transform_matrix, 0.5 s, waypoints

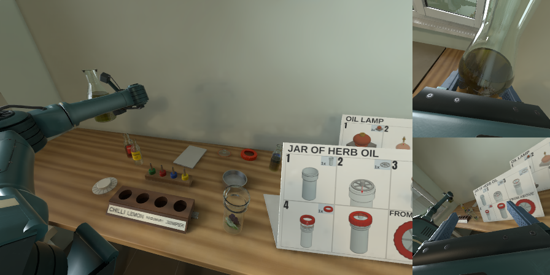R 326 -409 310, 60 80 -7, 72 -57 -39, 110. L 407 705 294, -20 93 -31, 98 21 -1, 73. Base. Head 30 30. Camera 108 46 498, 75 43 -50, 50 -87 0
right matrix: 0.349 0.722 0.598 0.326 -0.180 -0.575 0.799 -0.409 0.920 -0.386 -0.071 0.310; gripper: 0.110
left matrix: -0.060 0.977 -0.205 0.407 0.300 0.213 0.930 0.705 0.952 -0.006 -0.306 0.294; gripper: 0.073
base: 0.000 0.000 0.000
head: 0.524 0.522

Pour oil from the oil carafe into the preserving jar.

right matrix: 0.348 0.722 0.598 0.326 -0.181 -0.575 0.798 -0.410 0.920 -0.386 -0.070 0.309
left matrix: -0.060 0.977 -0.205 0.407 0.300 0.214 0.930 0.704 0.952 -0.005 -0.306 0.296; gripper: 0.063
base: -0.031 -0.081 0.179
